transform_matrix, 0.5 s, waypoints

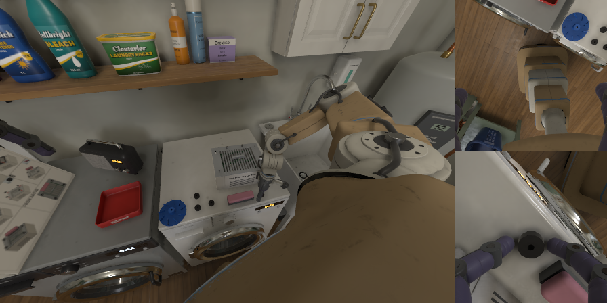R 222 -431 15, 0 0 -100, -28 96 0, 32, tips 0 -25 145, 0 24 146. L 398 95 486, 0 0 -100, 0 -100 0, 126, tips 0 75 146, 0 -74 147. Base. Head -45 44. Camera 73 -61 646, 51 -51 -70, -71 -71 0
right matrix: -0.961 -0.278 0.004 0.222 -0.278 0.961 -0.002 -0.431 -0.003 -0.003 -1.000 0.015; gripper: 0.032; thumb: 0.000 -0.025 0.145; index: 0.000 0.024 0.146
left matrix: 1.000 0.000 -0.002 0.398 0.000 -1.000 0.002 0.095 -0.002 -0.002 -1.000 0.486; gripper: 0.126; thumb: 0.000 0.075 0.146; index: 0.000 -0.074 0.147
base: 0.000 0.000 0.000
head: -0.784 0.769

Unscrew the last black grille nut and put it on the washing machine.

right matrix: -0.961 -0.278 0.004 0.222 -0.278 0.961 -0.001 -0.429 -0.003 -0.002 -1.000 0.025; gripper: 0.030; thumb: 0.000 -0.022 0.144; index: 0.000 0.017 0.144
left matrix: 1.000 0.000 -0.003 0.398 0.000 -1.000 0.002 0.095 -0.003 -0.002 -1.000 0.486
